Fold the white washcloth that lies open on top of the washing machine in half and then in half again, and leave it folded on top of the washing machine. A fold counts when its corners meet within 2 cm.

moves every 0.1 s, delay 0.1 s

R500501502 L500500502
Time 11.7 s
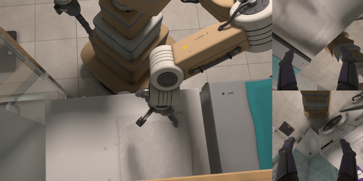C577 R451718361500600500576500435126t500426646i500574647e415640399 L518719287500600500424500565126t500575646i500426647e562631315

L500500501500499500500
L503499499499496501500
L507497495499491502500
L511495491498485503500
L515495487498478504500e515501506
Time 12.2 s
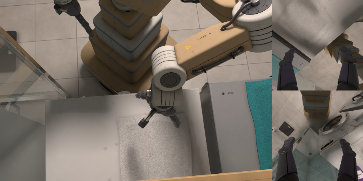C577 R451718361500600500576500435126t500426646i500574647e415640399 L519718285499600499420499560126t500575646i500426647e564631315

L520494485498472505500e519501508
L525493483499466507500e524504509
L529495482500461508500e528509510
L531498482501457510500e529513510
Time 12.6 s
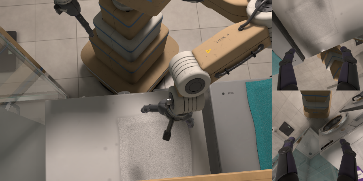C577 R451718361500600500576500435126t500426646i500574647e415640399 L527716279492600496403493525126t500575646i500426647e573632318

L533501484503453511500e531517510
L534506486506448513500e532522510
L531513489509448514500e530527508
L527520491512447515500e527532506
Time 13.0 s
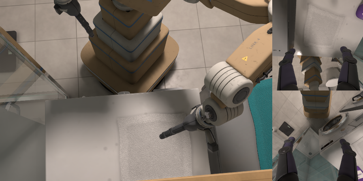C577 R452718361500600500576500435126t500426646i500574647e415640399 L541716271479597491412477458126t500575646i500426647e586640323

L522526493516445516500e523537503
L513532496520447515500e517540499
L503536498523447515500e511542495
L493538499525450514500e505542492
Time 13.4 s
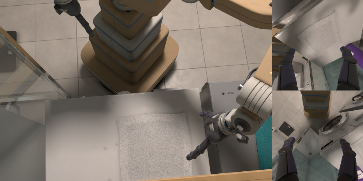C577 R451718361500600500576500435126t500426646i500574647e415640399 L549726267464593491474480405126t500575646i500426647e596655324

L483538500528453512500e496541486
L473537500530456510500e489537481
L465533500530459507500e483534480
L461527499528463504500e478529479
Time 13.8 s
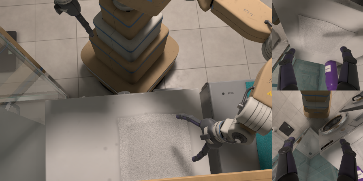C577 R451718361500600500576500435126t500426646i500574647e415640399 L543742267451587498541521411126t500575646i500426647e595672319

L458520497527465501500e472520477
L458513495525468497500e467508476
L460507496522471493500e464501475
L465504498518477490500e462495477
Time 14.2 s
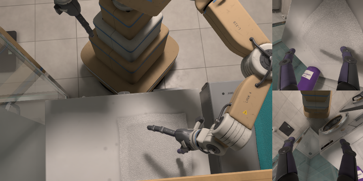C577 R451718361500600500576500435126t500426646i500574647e415640399 L526751265448585507575549456126t500575646i500426647e584681309

L471504502513483487500e463491480
L481501502508488484500e464486483
L489497500505491483500e464481487
L495492496502491483500e467478489
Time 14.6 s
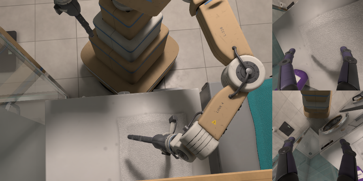C577 R451718361500600500576500435126t500426646i500574647e415640399 L514753265462591512591540488126t500575646i500426647e568678301

L501488493499491483500e471477493
R500500501 L505485491497492485500e476478496
L507484490495493486500e477479498
L508484490495494487500e479481499
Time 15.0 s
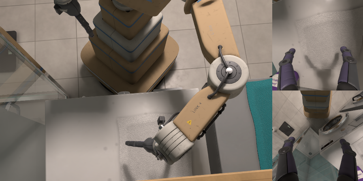C577 R451718361500600500576500435126t500426646i500574647e415640399 L514748261482598509598518500126t500575646i500426647e556668298

L508485492495495490500e484484500
L507487494496496492500e488487501
L506490496497497494500e490489501
L503493498498498496500
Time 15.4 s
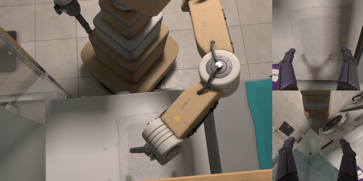C577 R451718361500600500576500435126t500426646i500574647e415640399 L518742257497600502600503507126t500575646i500426647e550661298

L501498500
L500500501
hold
hold
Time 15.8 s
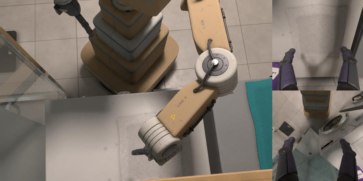C577 R451718361500600500576500435126t500426646i500574647e415640399 L519740256500600500600500509126t500575646i500426647e549660298

hold
hold
L500500503
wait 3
L499514502t500489500i500511500
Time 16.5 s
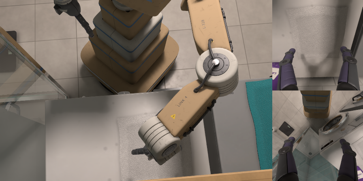C577 R451718361500600500576500435126t500426646i500574647e415640399 L519740256500600500600500509126t500575646i500426647e549659298

L499528502t500488500i500512500
L500535502t500489500i500511500
L501534501499500501500i500499500
L500534502t500496502i500511502e500514498
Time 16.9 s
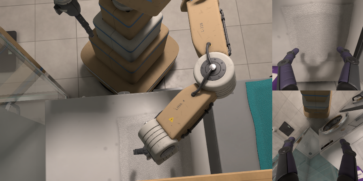C577 R451718361500600500576500435126t500426646i500574647e415640399 L518749256500600501600499509109t500563646i500438647e549664297

L500532502t500502500i500504500
L499520502t500500499i500502499
Lt500499499i500499499
L500500501t500494500i500508500
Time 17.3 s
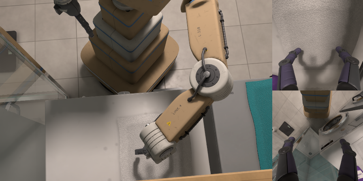C577 R451718361500600500576500435126t500426646i500574647e415640398 L519761257500600500600500509103t500562647i500443647e548670296

Lt500482501i500527500
Lt500495500i500507500
Lt500505499i500491499
Lt500510499
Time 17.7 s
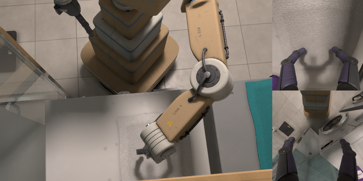C577 R451718361500600500576500435126t500426646i500574647e415640398 L519761257500600500600500509074t500549647i500458648e549670296

hold
hold
hold
L500502501
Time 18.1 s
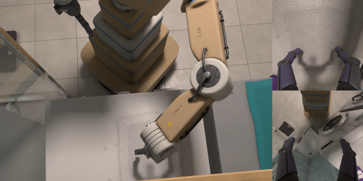C577 R451718361500600500576500435126t500426646i500574647e415640398 L519761257500600500600500509099t500558646i500443647e549670296

L500505501
L500506501
L500506501
L500506501
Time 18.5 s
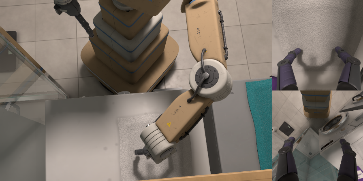C577 R451718361500600500576500435126t500426646i500574647e415640398 L519763256500600500600500509100t500559646i500442647e548671296

L500506501
L500506501
L500506502
L500506502
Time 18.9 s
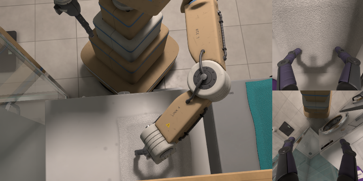C577 R451718361500600500576500435126t500426646i500574647e415640398 L519766256500600500600500509100t500559646i500442647e547672296

L500506502
L500506501
L500506501
L500500501
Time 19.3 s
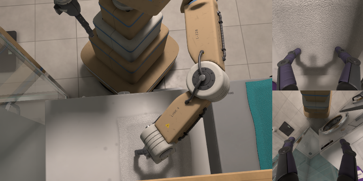C577 R451718361500600500576500435126t500426646i500574647e415640398 L519768256499600500600501509100t500559646i500443646e547674296

hold
hold
L500500502i500499500
Lt500499500
hold
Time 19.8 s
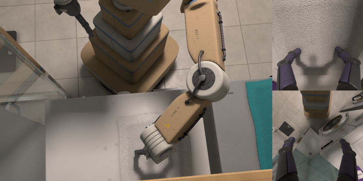C577 R451718361500600500576500435126t500426646i500574647e415640398 L519767256500600500600500509100t500559646i500442646e547673296

L497501502500499500500
L489501506500496500500
L480501509500494500500
L477501510500493500500
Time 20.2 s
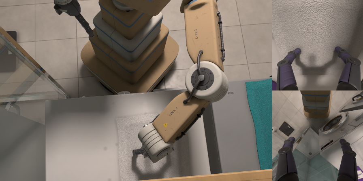C577 R451718361500600500576500435126t500426646i500574647e415640398 L516767257500600500599500513100t500559646i500442647e546674296

L476501510500492500500
L476501510500493500500
L476501510500493500500
L476501510500492500500
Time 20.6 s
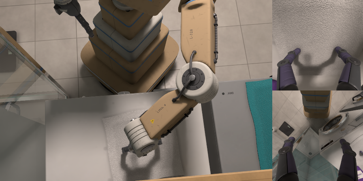C577 R451718361500600500576500435126t500426646i500574647e415640398 L506767261500600500597500523100t500559646i500442647e541674296

L479501509500493500500
L488501506
hold
hold
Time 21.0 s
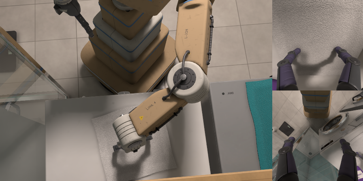C577 R451718361500600500576500435126t500426646i500574647e415640398 L499767264500600500595500530100t500558646i500442646e535675296

hold
L491488506498500499500t500491500i500509500
L482477512496500499500t500488500i500512500
L472476517496500499500i500512500
L468484520497500499500t500494500i500512500e479486503
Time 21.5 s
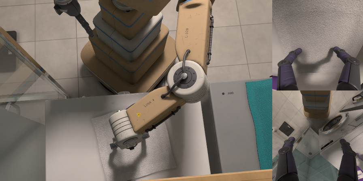C577 R451718361500600500576500435126t500426646i500574647e415640398 L495763265500600497595500530086t500551646i500448646e535673296

L464491522497500499500t500497500i500512500e471487506
L463496522496500499500t500496500i500512500e469493507
L464501522497500499500t500494500i500512500e467498509
L465505522497501499500t500492500i500506500e466500511
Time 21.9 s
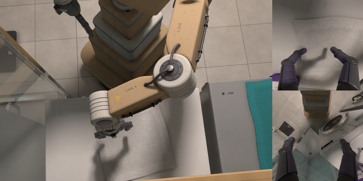C577 R451718361500600500576500435126t500426646i500574647e415639398 L481758273502600492595500530066t500545646i500462646e524668298

L467511520496501499500t500489500i500505500e466504512
L471516518495500499500t500488500i500504500
L482513512497500499500t500490498i500517496
Lt500496500i500502500
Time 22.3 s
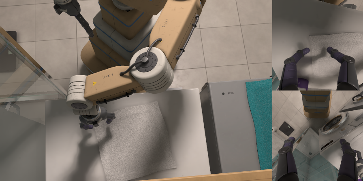C577 R451717361500600500576500435126t500426646i500574647e415639398 L467762281504599487596500530046t500533646i500470647e511670303

Lt500491498i500511497
Lt500500501i500494502
hold
Lt500504501
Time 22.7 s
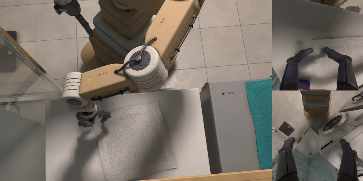C577 R451718361500600500576500435126t500426646i500574647e415639398 L465763282504599486596500529029t500524645i500479645e509671304

hold
L501501500
hold
hold
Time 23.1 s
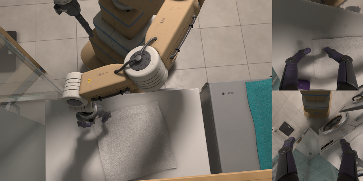C577 R451718361500600500576500435126t500426646i500574647e415639398 L465763282504599486596500529039t500528646i500473647e509671304

hold
L501501502
L502503502
L503505503
L502505502
